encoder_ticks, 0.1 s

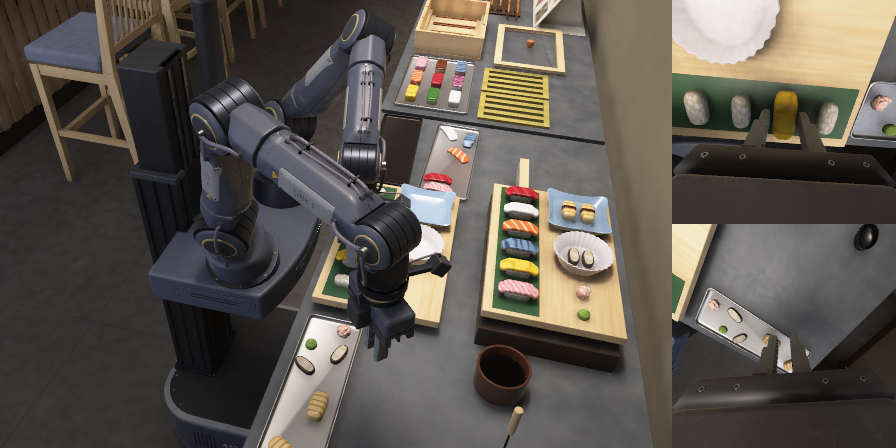R joints -5 14 -36 76 -9 82 -70, 412 -461 1031, 1 0 -100, 64 -77 0, 16. L joints -37 48 30 90 -33 70 80, 312 -153 917, 0 0 -100, -1 -100 0, 37. Torso joints 435. Base. Camera 477 -1025 1753, -17 74 -65, 97 25 2
1994,2203,1637,2917,1944,2982,1257,16,1623,2595,2387,3071,1667,2840,2957,37,435,0,0,2048

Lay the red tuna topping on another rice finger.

1994,2202,1637,2918,1944,2982,1257,16,1627,2579,2391,3067,1676,2858,2947,37,435,0,0,2048
